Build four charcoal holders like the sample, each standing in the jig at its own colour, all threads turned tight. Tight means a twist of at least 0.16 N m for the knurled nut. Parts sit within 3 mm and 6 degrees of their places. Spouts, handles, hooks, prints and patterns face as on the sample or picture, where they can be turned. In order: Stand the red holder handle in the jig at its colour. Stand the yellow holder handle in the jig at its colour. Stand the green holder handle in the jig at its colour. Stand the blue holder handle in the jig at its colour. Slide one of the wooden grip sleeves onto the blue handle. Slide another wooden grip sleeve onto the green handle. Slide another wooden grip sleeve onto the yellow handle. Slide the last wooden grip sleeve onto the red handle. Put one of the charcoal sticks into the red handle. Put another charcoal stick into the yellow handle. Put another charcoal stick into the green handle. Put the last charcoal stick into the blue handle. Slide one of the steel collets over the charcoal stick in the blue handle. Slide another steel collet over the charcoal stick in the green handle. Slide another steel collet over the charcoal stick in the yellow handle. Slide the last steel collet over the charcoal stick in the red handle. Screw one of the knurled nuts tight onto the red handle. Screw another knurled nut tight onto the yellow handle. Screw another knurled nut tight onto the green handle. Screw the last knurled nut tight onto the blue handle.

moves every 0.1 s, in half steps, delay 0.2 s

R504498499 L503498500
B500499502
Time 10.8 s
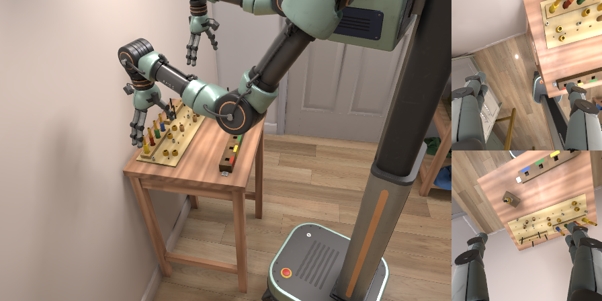C541 R468637545500600500444500417126t500425646i512574647m488574647e543584517 L436651449500600500556500583126t500575645i512426647m488426647e502611408

B500498507
R504498501 B499497514
B499495522
B499492529
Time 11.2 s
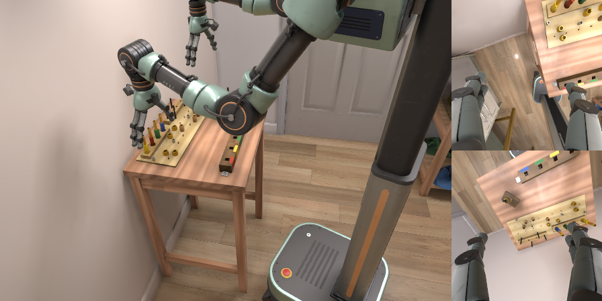C541 R467637543500600500445500417126t500425646i512574647m488574647e543584517 L436652447500600500555500584126t500575645i512426647m488426647e502611407

B499490536
B499489542
B499488549
B499486554
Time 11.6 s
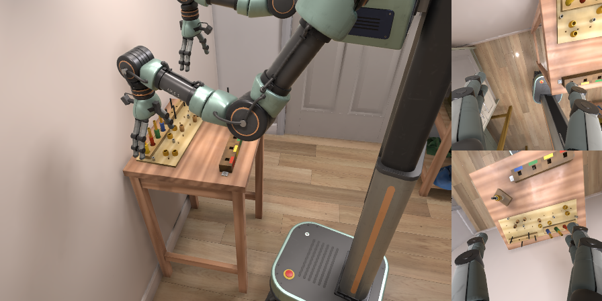C541 R460637534500600500453500412126t500425646i512574647m488574647e539584515 L439652435500600500547500588126t500575645i512426647m488426647e508611402

B498485560
B498484564
B498482569
B499481574
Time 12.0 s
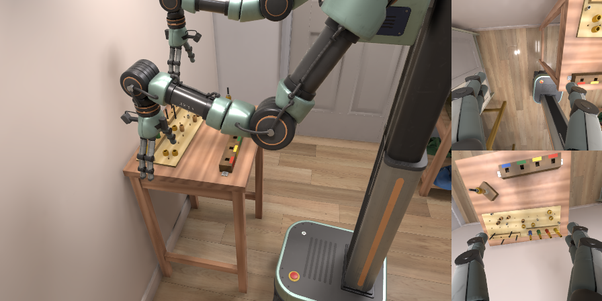C541 R451637515500600500469500405126t500425646i512574647m488574647e532584510 L446652414500600500531500595126t500575645i512426647m488426647e520611394

B499480576
B498480579
B498479581
B498479581
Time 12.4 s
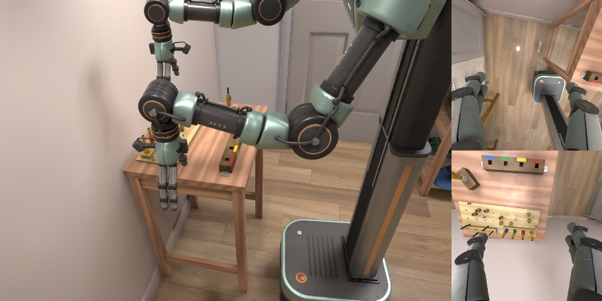C541 R444637489500600500491500400126t500425646i512574647m488574647e523584502 L462652389500600500509500600126t500575645i512426647m488426647e537611386

B499478585
B499479583
B498479583
B498479582
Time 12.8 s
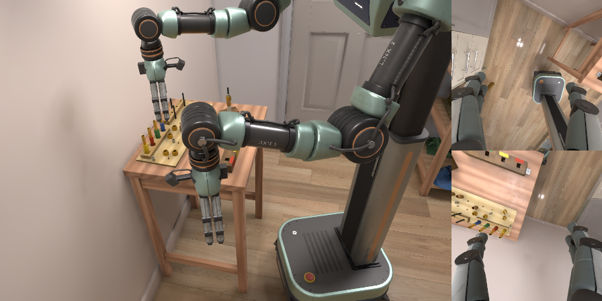C541 R443637458500600500516500401126t500425646i512574647m488574647e517584491 L486651366500600500484500599126t500575645i512426647m488426647e559611382

B498479581
B499480579
B498481574
B498481572
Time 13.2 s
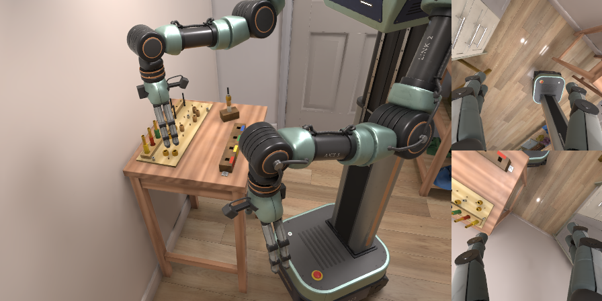C541 R450637428500600501540500408126t500425646i512574647m488574647e513584479 L514652350500600500460500592126t500575645i512426647m488426647e581611383

B498483566
B499484563
B499485558
B499486553
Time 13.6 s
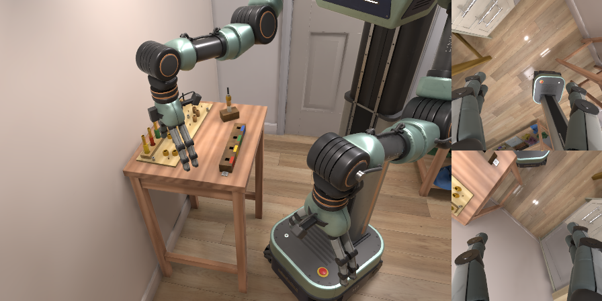C541 R461637405500600501558500419126t500425646i512574647m488574647e512584467 L540651342500600500441500581126t500575645i512426647m488426647e599611389

B499488546
B499490539
B499492532
B499494526
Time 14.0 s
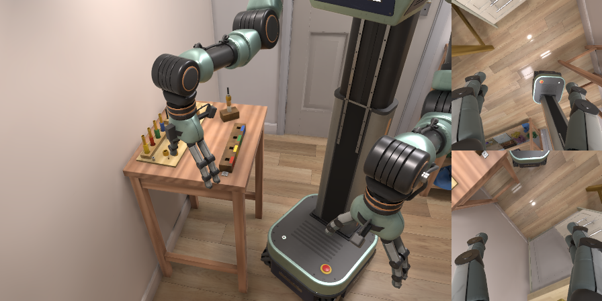C541 R472637390500600501570500429126t500425646i512574647m488574647e513584459 L560652340500600500430500571126t500575645i512426647m488426647e612611396

B499495519
B499497512
hold
hold
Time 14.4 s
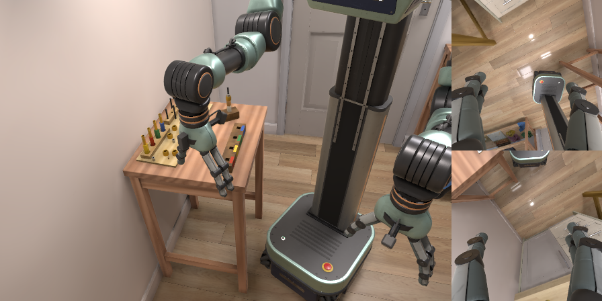C541 R478637384500600501575500434126t500425646i512574647m488574647e514584455 L569652340500600500425500566126t500575645i512426647m488426647e618611400

hold
hold
R496496516500506500500t500508500i500492500m500492500
R486496531500512500500t500512500i500488500m500488500
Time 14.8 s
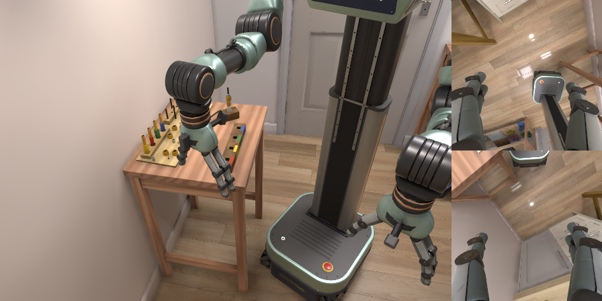C541 R478637383500600500575500434126t500425646i512574647m488574647e514584454 L570652340500600500424500565126t500575645i512426647m488426647e618611401

R473502555499522501500t500511500i500489500m500489500
R461510575499534501500t500508499i500490499m500490499
R454516590499540501500t500507500i500489500m500489500
R450518594499542501500t500506500i500489500m500489500
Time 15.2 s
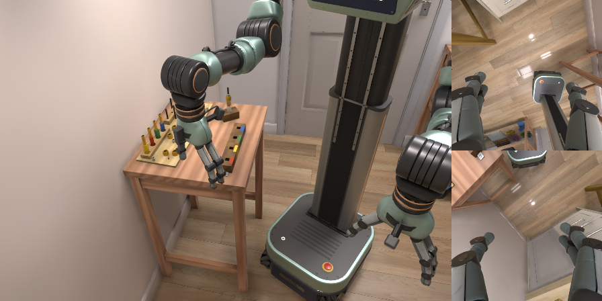C541 R474638391499600500567500425107t500437646i512561647m488561647e515590458 L570652340500600500424500566126t500575645i512426647m488426647e618611401

R450522594499544501500t500506500i500488500m500488500
R450524597500544500500t500507500i500489500m500489500
R451524593500542500500t500508500i500489500m500489500
R451524593499544501500t500508500i500488500m500488500
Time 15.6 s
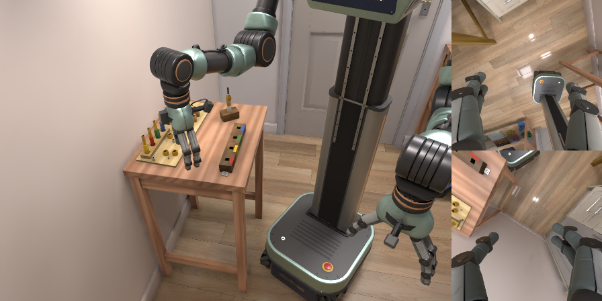C541 R463642411498600499539500408085t500445646i512547647m488547647e512602471 L570652340500600500424500565126t500575645i512426647m488426647e618611401

R451524593499544501500t500509500i500488500m500488500
R450524594499542501500t500509500i500488500m500488500
R451526593499542501500t500509500i500488500m500488500
R451526593499544501500t500511500i500487500m500487500
